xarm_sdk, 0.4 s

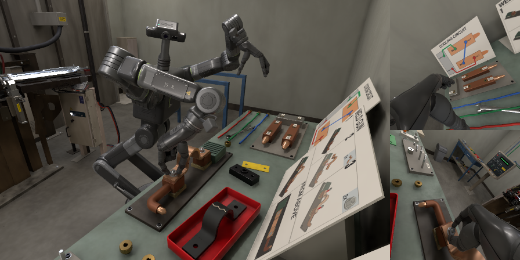R 333 -601 79, 0 0 -100, -92 -39 0, 9, tips 14 30 125, 16 62 125, 7 45 63, -11 43 55, -22 42 50. L 501 -45 267, 0 0 -100, -100 0 0, 96, tips 15 12 123, 21 -106 124, 4 -106 125, -13 -107 122, -28 -104 102. Base. Camera 538 -1095 437, -25 88 -40, 96 28 1
right.set_servo_cartesian([332.7, -600.9, 78.5, 179.9, 0.3, -67.1])
right.set_gripper_position(76)
right.move_thumb(13.8, 29.7, 124.8)
right.move_index(16.0, 62.0, 125.5)
right.move_middle(6.8, 44.6, 63.2)
right.move_ring(-10.5, 42.6, 55.4)
right.move_little(-22.2, 42.0, 50.5)
left.set_servo_cartesian([501.0, -44.9, 267.0, 179.9, 0.1, -90.0])
left.set_gripper_position(850)
left.move_thumb(15.0, 12.0, 123.1)
left.move_index(21.1, -105.6, 124.2)
left.move_middle(4.0, -106.2, 125.3)
left.move_ring(-12.5, -106.9, 121.5)
left.move_little(-28.1, -104.4, 102.2)
base.move(0.0, 0.0, 0.0)

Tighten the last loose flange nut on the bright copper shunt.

right.set_servo_cartesian([333.0, -600.9, 78.6, 179.8, 0.3, -35.7])
right.set_gripper_position(116)
right.move_thumb(14.5, 27.3, 124.8)
right.move_index(15.0, 66.3, 125.5)
right.move_middle(6.8, 42.6, 71.7)
right.move_ring(-10.4, 40.1, 62.5)
right.move_little(-20.9, 39.3, 56.4)
left.set_servo_cartesian([502.1, -44.3, 266.6, 179.9, 0.1, -90.0])
